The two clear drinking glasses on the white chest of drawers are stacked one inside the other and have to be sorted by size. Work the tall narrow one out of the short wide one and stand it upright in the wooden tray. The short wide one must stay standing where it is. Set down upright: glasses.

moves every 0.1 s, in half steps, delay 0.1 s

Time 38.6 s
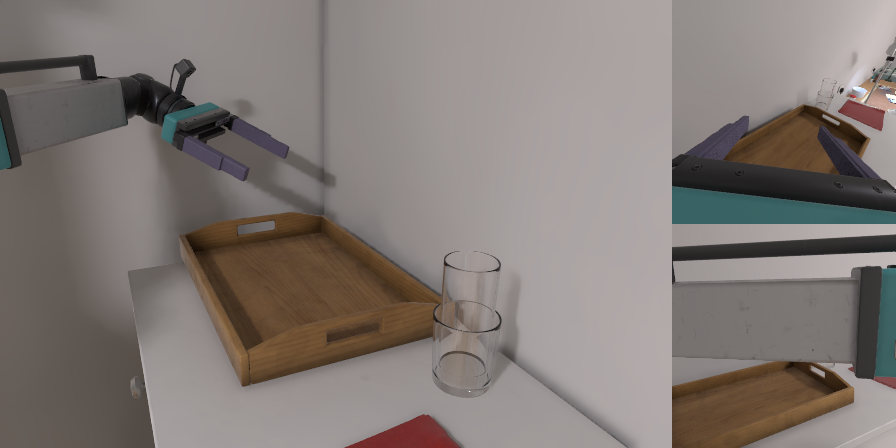C518 R470545471586538467461508408128e403519470

hold
R507500491
R516498474500498504500
R527496453500496506500
R539496431501494508500
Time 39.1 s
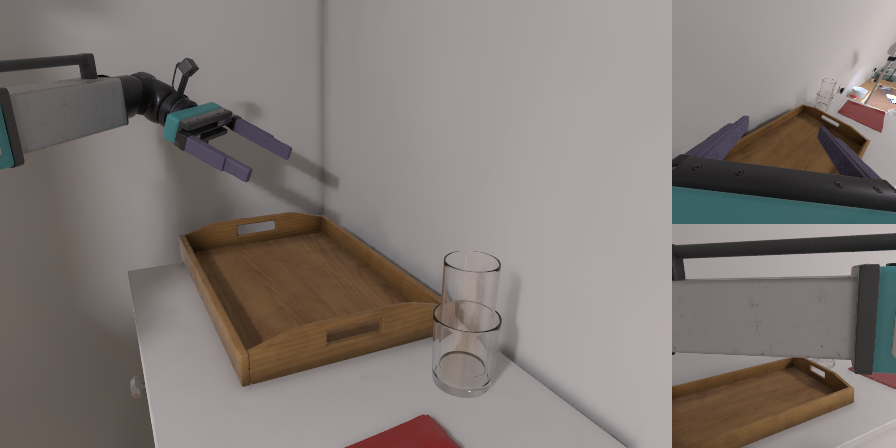C518 R473545466586540468463507408128e406517464

R547496417502492510500
R552492408501492513500
R555492405501492514500
R555494405501492513500
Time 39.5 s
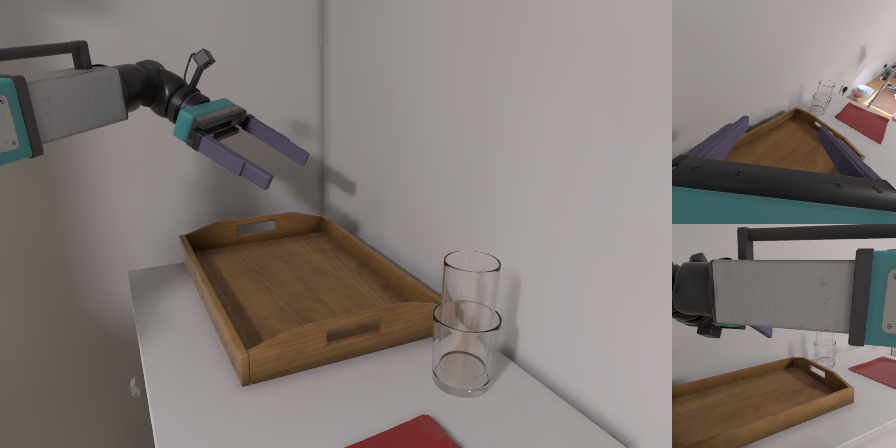C518 R484543447584548474468505405128e416512442

R554494403501490513500
R554494403501490513500
R556492403501492513500
R555494405501492513500
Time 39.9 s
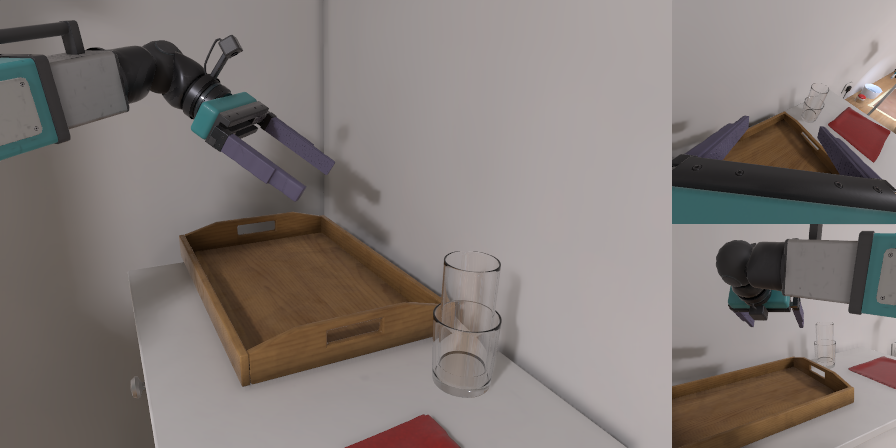C518 R496542426580557480474502403128e427506418

R556496407501492513500
R558498406501492513500
R560502407501492513500
R563506409501492513500
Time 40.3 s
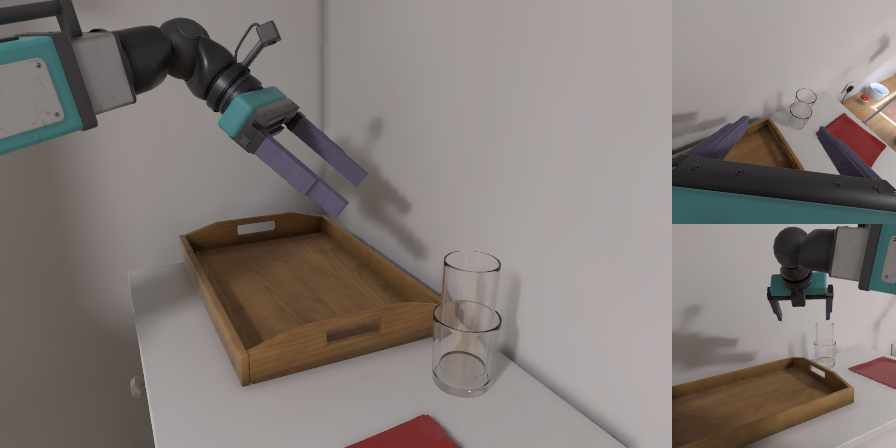C518 R508542405575564486481501402128e439502397

R562512417500492511500
R561520431499494509500
R550524452501496508500
R537524475500496506500
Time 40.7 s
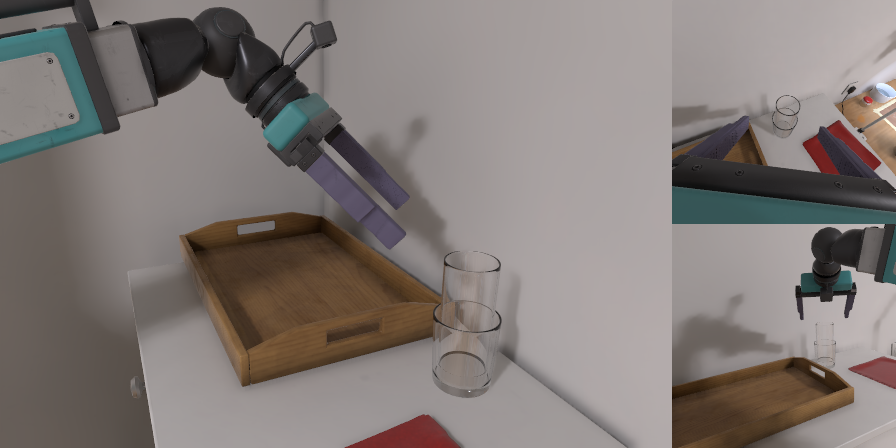C518 R520545391571570489485500401128e450501385

R522516489
hold
hold
R500500500
hold
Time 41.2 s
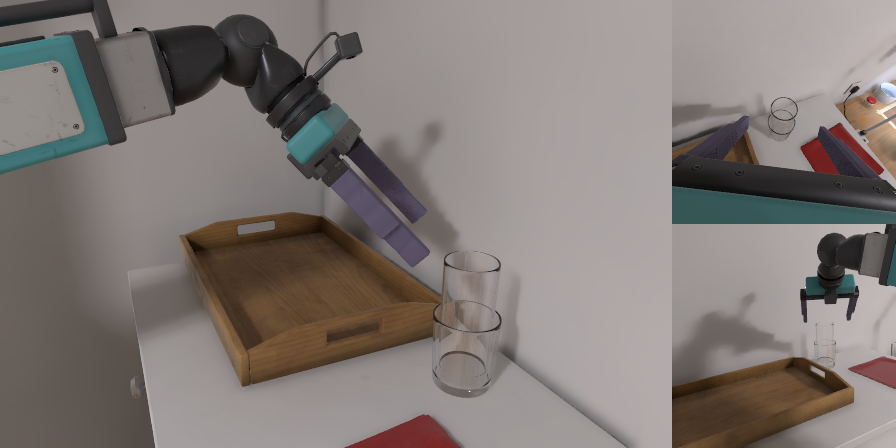C518 R524548389570571491487500401128e455503381

hold
R502502499500500500460
R513512499
R527526498
R546546497
R558558494
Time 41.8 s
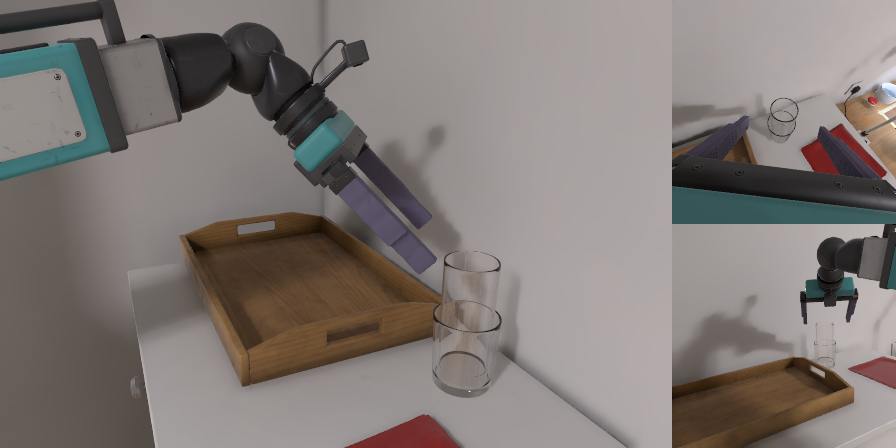C518 R528552389570571490487500401112e460507381

R560562494
R555556493
R541542495
R528528495
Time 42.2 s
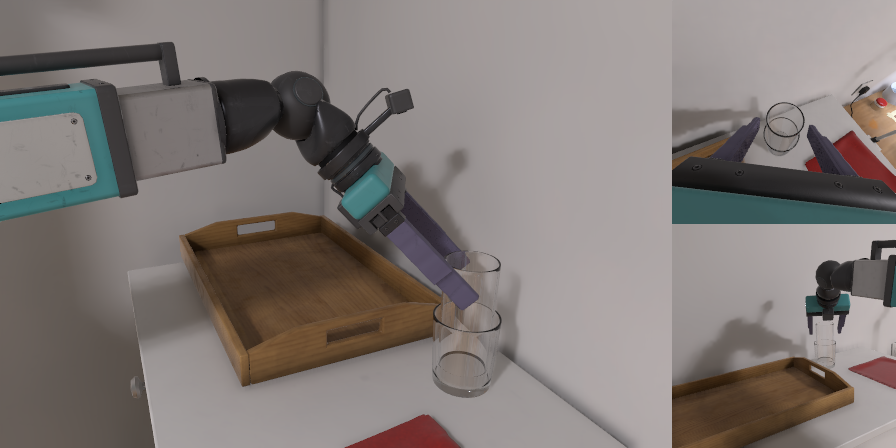C518 R540565387570571490487500401088e471517381

R514514499
hold
hold
hold
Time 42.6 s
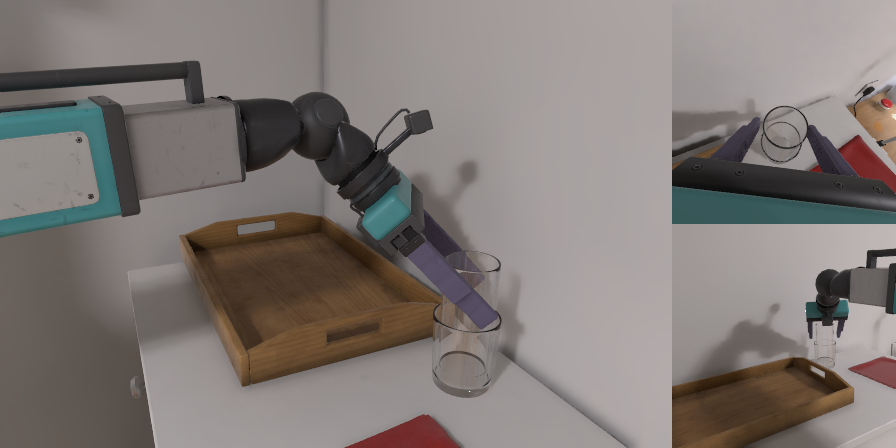C518 R543567387570571491487500401088e473519381

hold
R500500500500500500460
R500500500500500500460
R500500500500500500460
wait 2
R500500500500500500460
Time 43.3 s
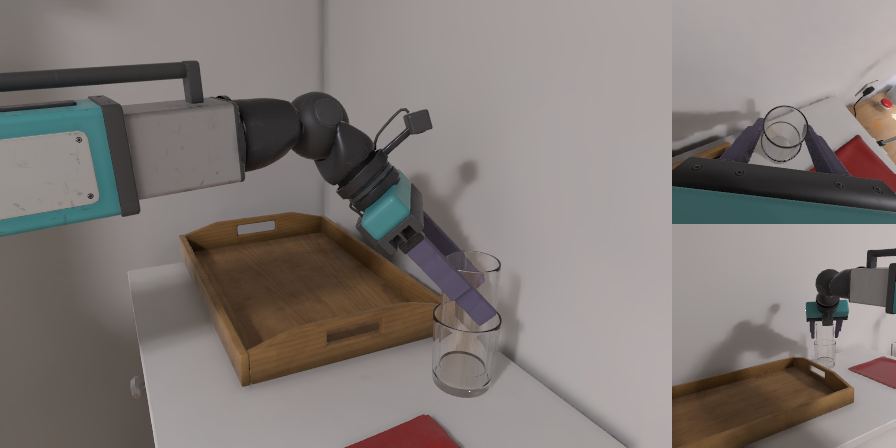C518 R543567387570571491487500401064e473519381

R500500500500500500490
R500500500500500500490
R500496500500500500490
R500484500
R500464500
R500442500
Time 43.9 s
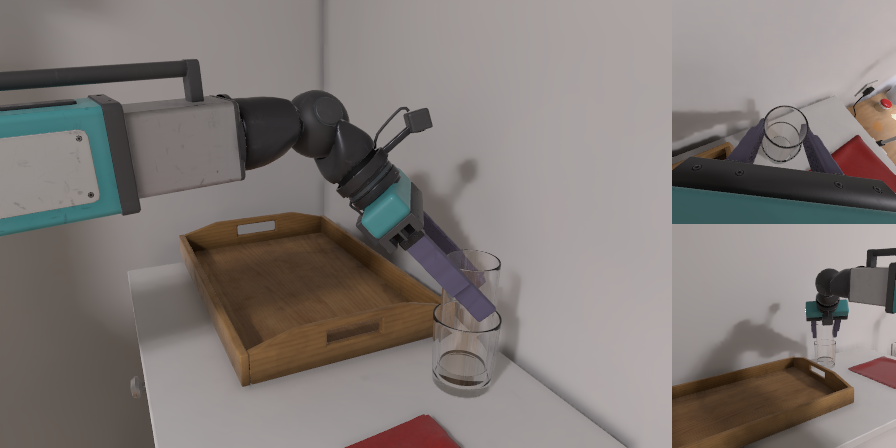C518 R543565387570571490487500401063e473516381

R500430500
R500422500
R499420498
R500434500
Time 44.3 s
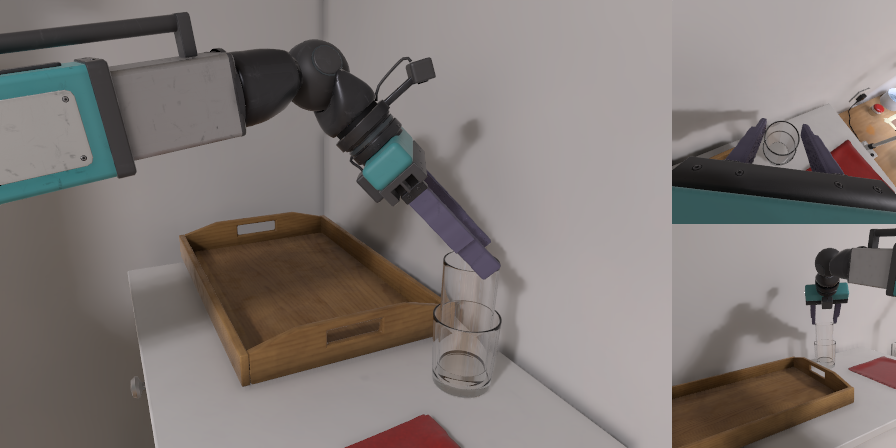C518 R543552387570571491487500401064e473506381

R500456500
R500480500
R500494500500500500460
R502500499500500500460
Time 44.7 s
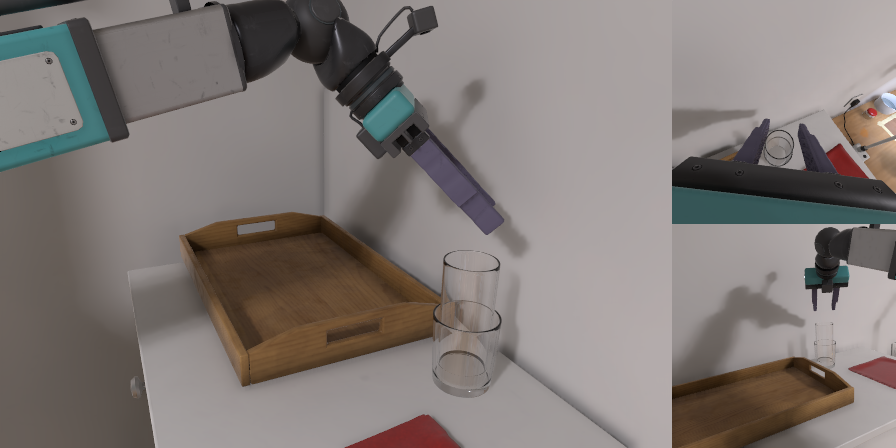C518 R543541387570571491487500401053e473497381

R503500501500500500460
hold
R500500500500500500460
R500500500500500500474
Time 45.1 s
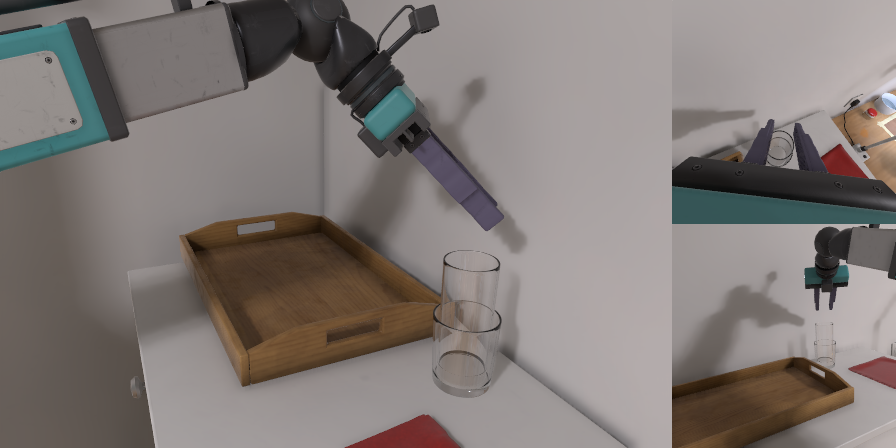C518 R543541387570571491487500401026e473497381

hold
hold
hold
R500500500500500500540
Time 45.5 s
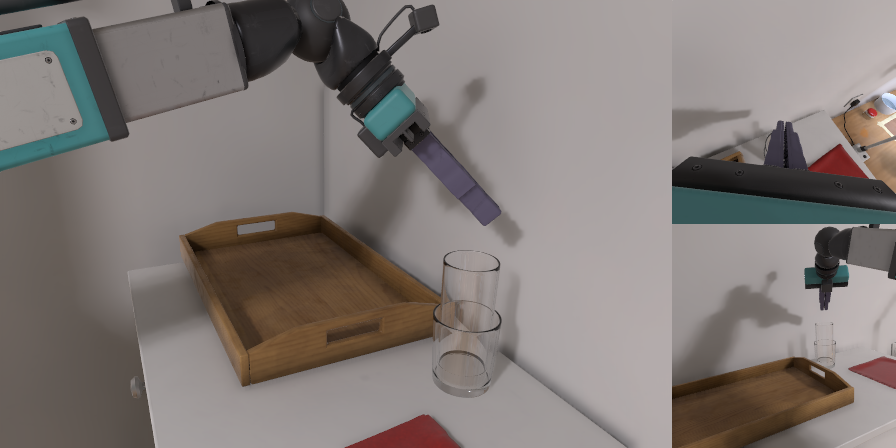C518 R543541387570571491487500401000e473497381

R500500500500500500540
R500500500500500500540
R500500500500500500540
R500500500500500500540
R500500500500500500540
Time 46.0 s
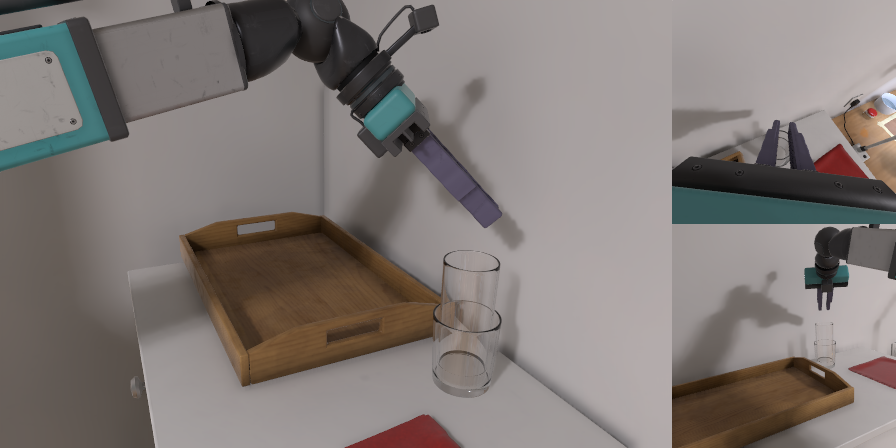C518 R543541387570571491487500401027e473497381

R500500500500500500540
R500500500500500500526
hold
hold
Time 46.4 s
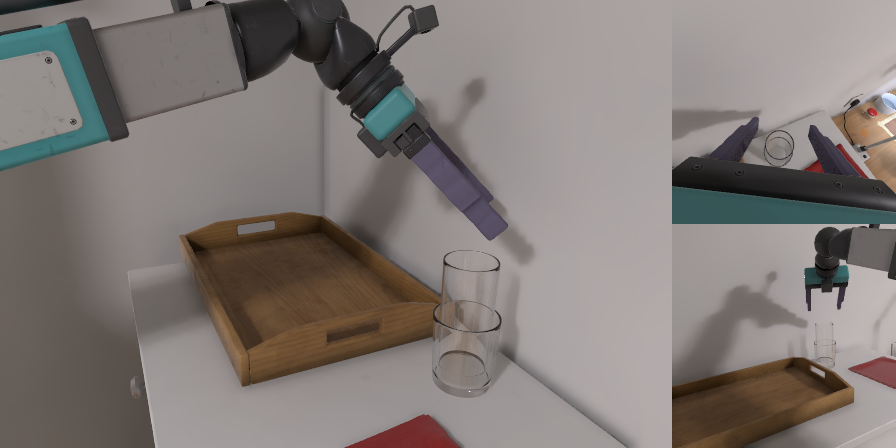C518 R543542387570571491487500401092e473497381

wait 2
R500516500
R501536502
R499560503
R499578503
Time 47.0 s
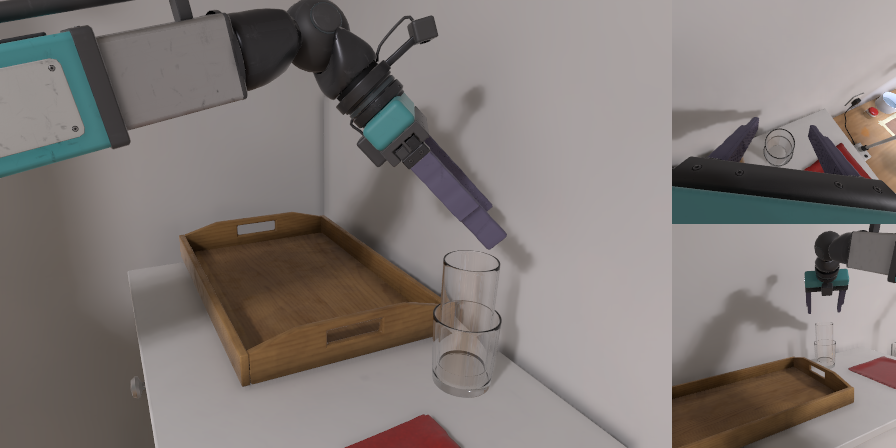C518 R543545387570571491487500401092e473500381

R499582503
R500576500
R500558500
R500538500
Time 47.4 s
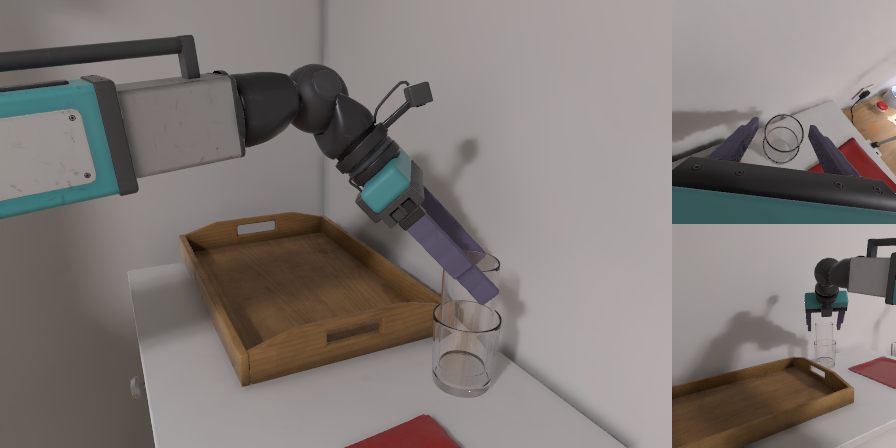C518 R543564388570571490487500401092e473517381

R498518501
R498506501
R500500500
hold
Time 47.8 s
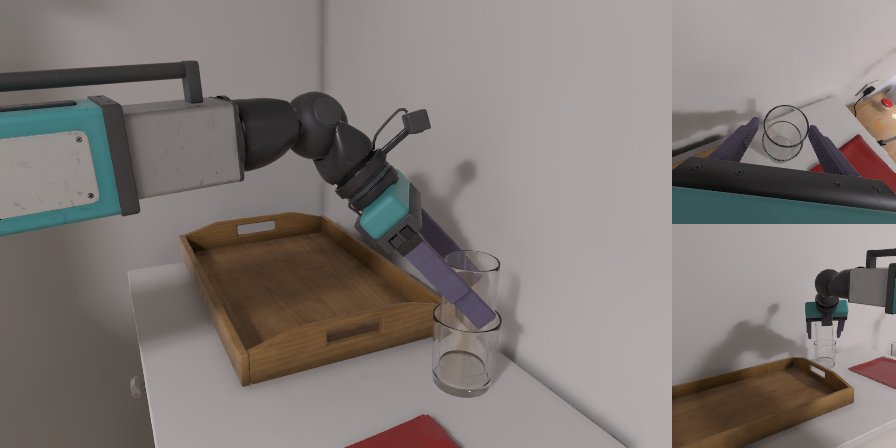C518 R543567388570571491487500401092e472519381

hold
hold
R500500500500500500460
R500500500500500500460
R500500500500500500460
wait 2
R500500500500500500460
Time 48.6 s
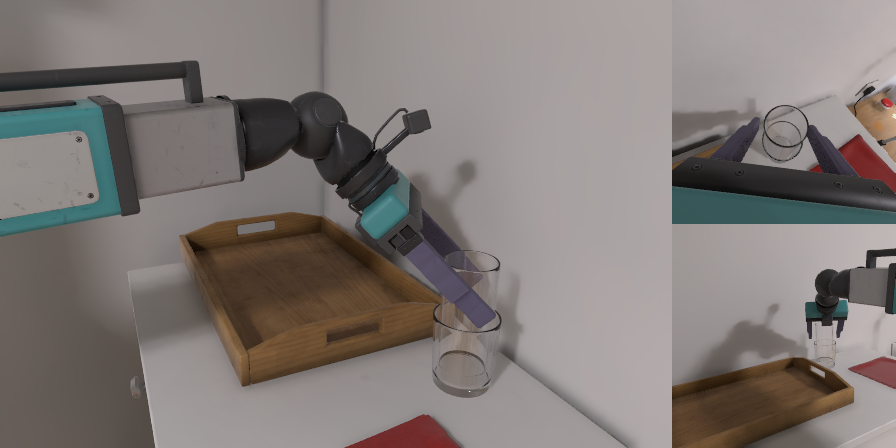C518 R543567388570571491487500401078e473519381

R500500500500500500460
R500500500500500500490
R500490500500500500490
R500474500500500500490
R500454500
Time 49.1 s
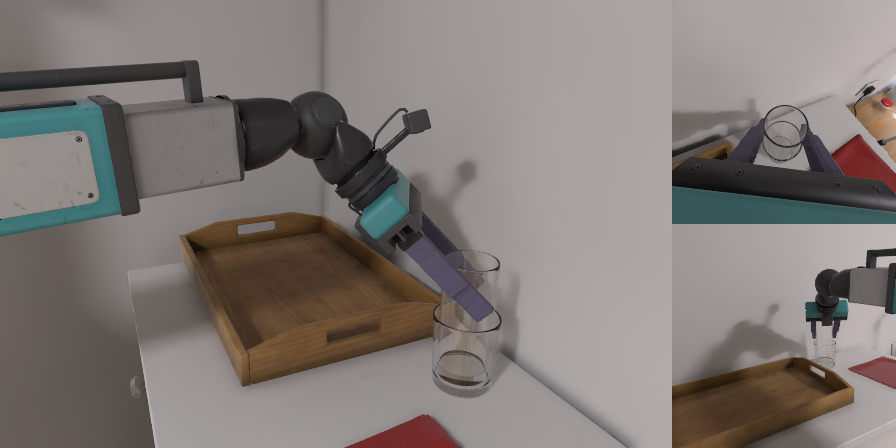C518 R543566388570571491487500401063e473517381

R500434500
R500422500
R500416500
R500424500
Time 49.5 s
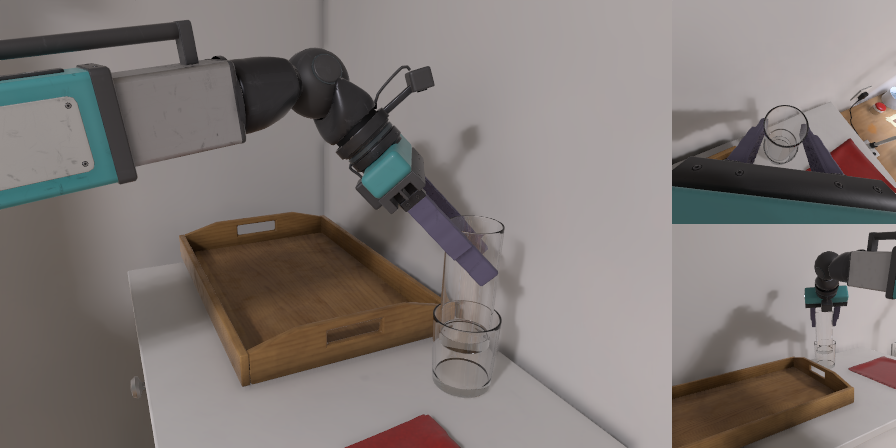C518 R543554388569571491487500401063e473507381

R500444500
R500466500
hold
hold
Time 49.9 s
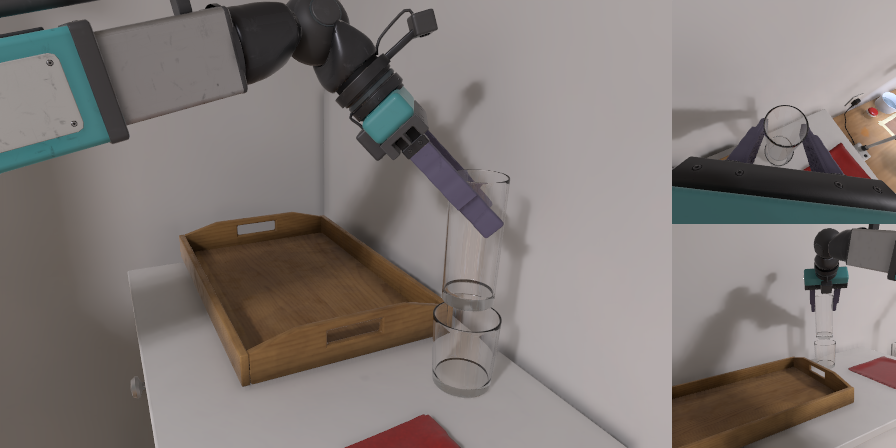C518 R543542388570571491487500401063e473497381

hold
R490498513500496500500
R477498529500494500500
R462498545500488500500
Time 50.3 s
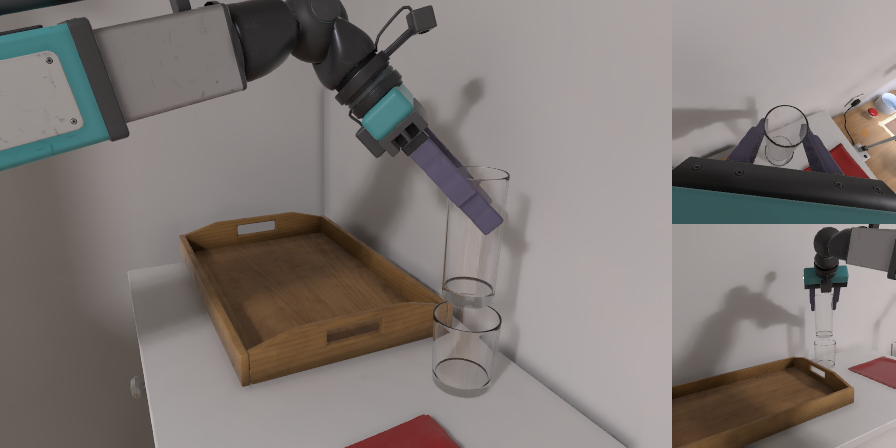C518 R541541389570571492488500401063e471497383

R452498558500482500500
R443498572500476500500
R435500580500472500500
R432504583500468500500
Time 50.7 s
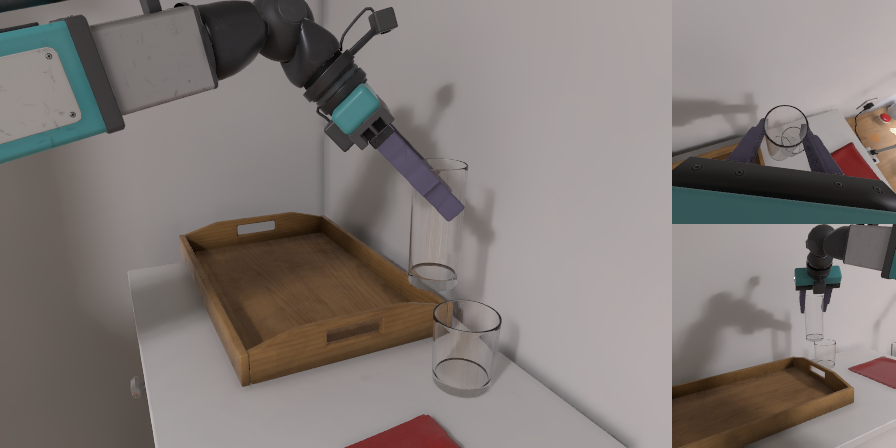C518 R530541403570571502503500400063e460497388

R432508583500464500500
R434516582501464502500
R435526580501466502500
R440540576500468500500
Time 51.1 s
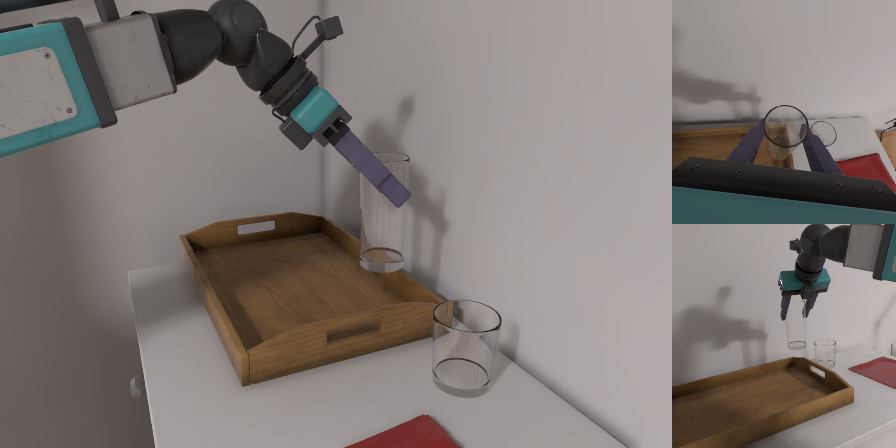C518 R517544419568571517525500403063e451499390

R447556566500470500500
R460570546500476500500
R476574527501484502500
R489564511501492502500
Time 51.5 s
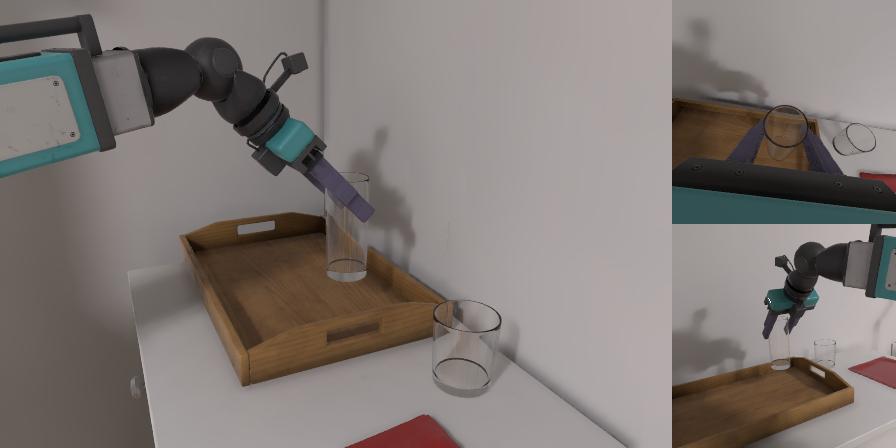C518 R505558433563571532546499411063e444512393

R496550501
R499534498
R499522498
R500510500
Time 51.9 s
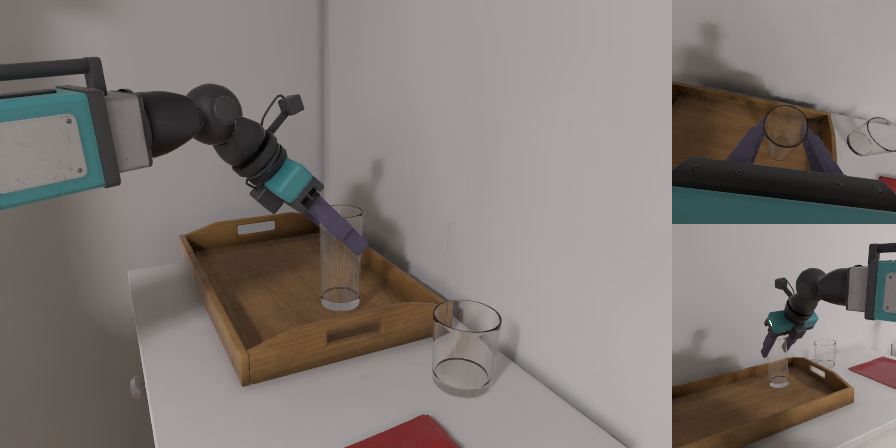C518 R505568434561571534548500412063e444519393

hold
hold
R500504500500500500531
hold
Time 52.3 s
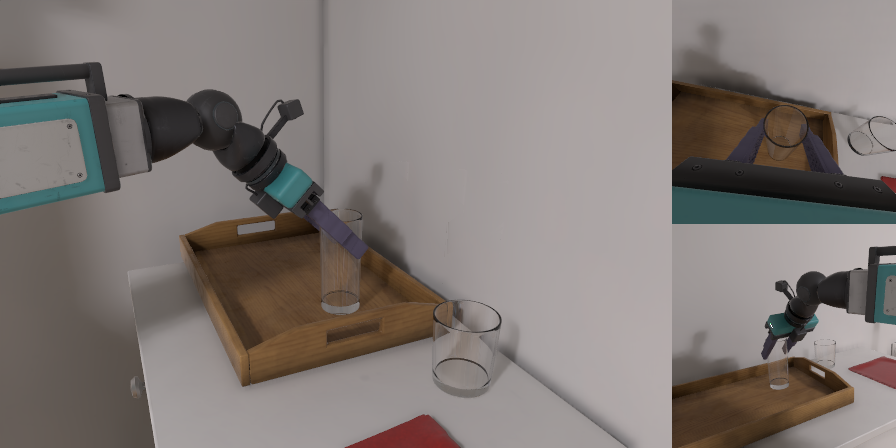C518 R505568434562571534548500412063e444519393

hold
hold
hold
R500500500
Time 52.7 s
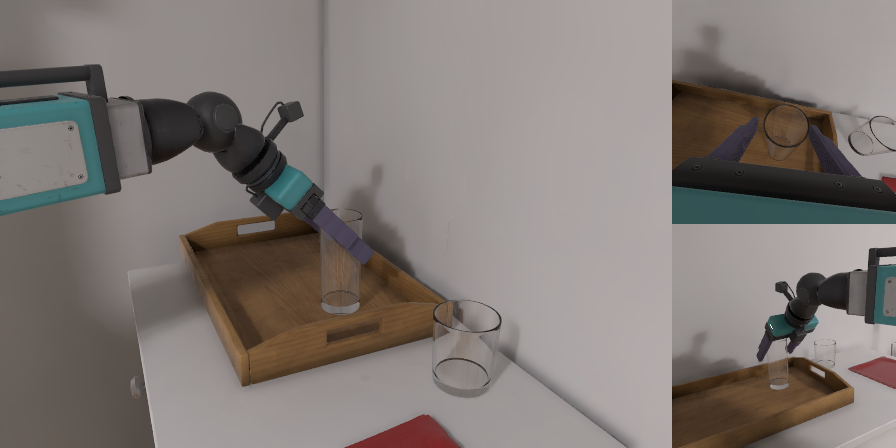C518 R505569434562571534548500412094e444520393

R500498500500500500534
R497486499
R494468496
R489448494
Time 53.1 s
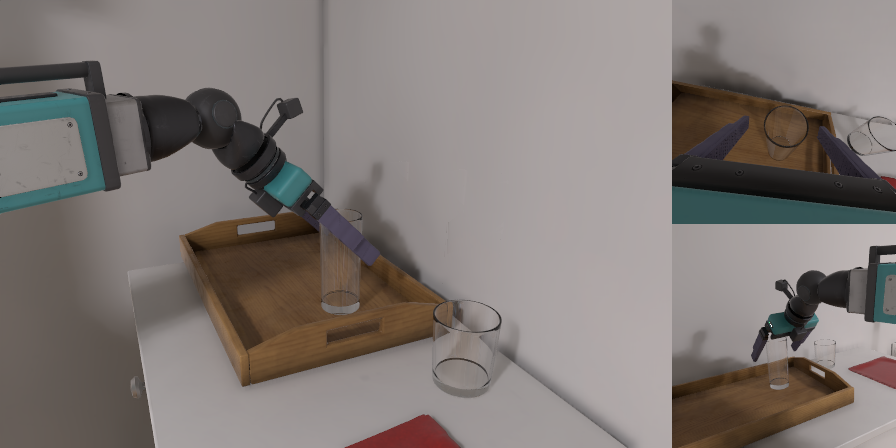C518 R504567434562571534548500412128e444519393

R486434493
R484418491
R483410490
R486418491
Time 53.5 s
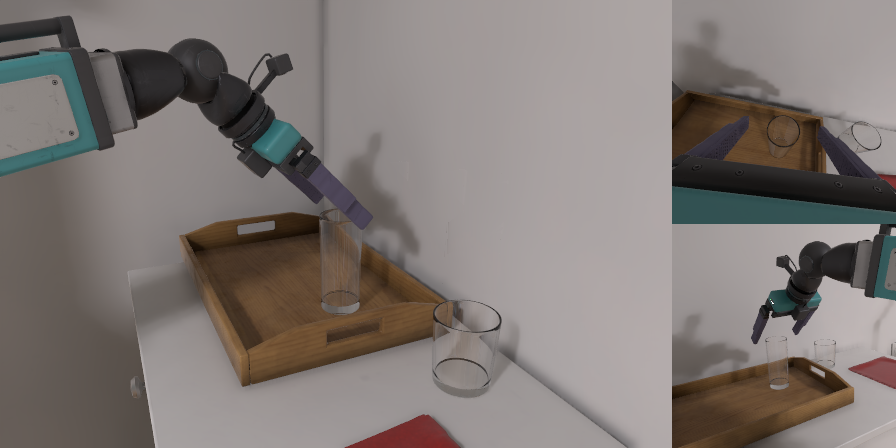C518 R501549432562571534548500412128e440503391

R488432492
R491450495
R493464498
R497482499
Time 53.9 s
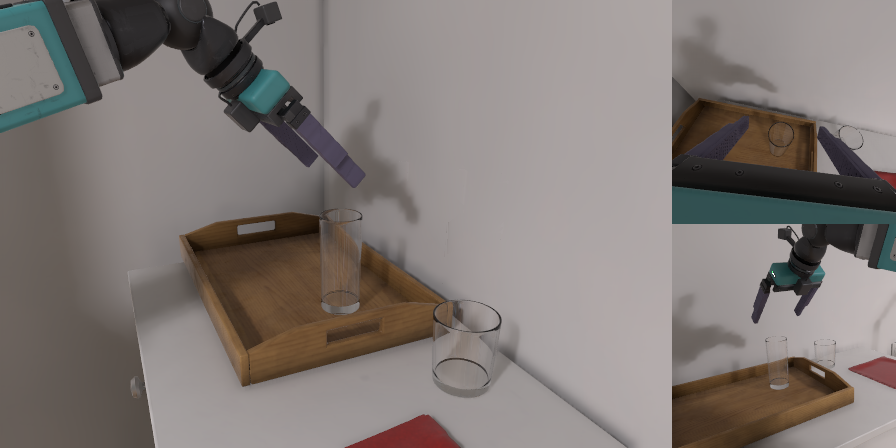C518 R498537430562571534548500412128e438494390

hold
hold
hold
hold
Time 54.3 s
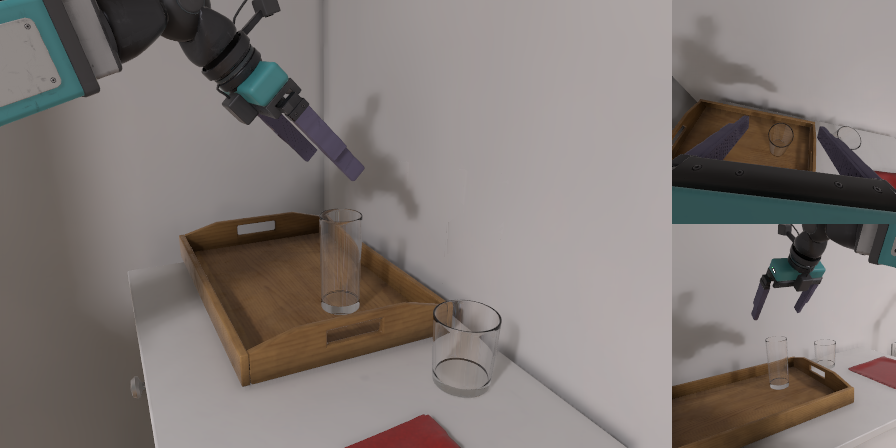C518 R498536430562571534548500412128e438494390

hold
hold
hold
hold
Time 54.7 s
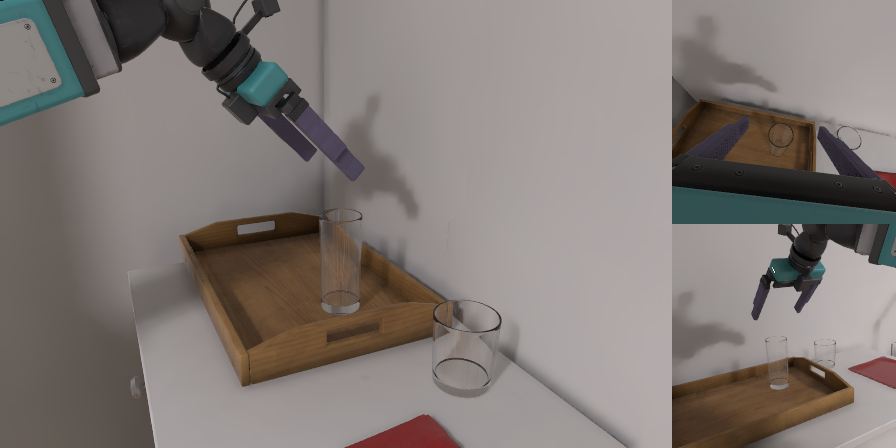C518 R498536430562571534548500412128e438494390

done
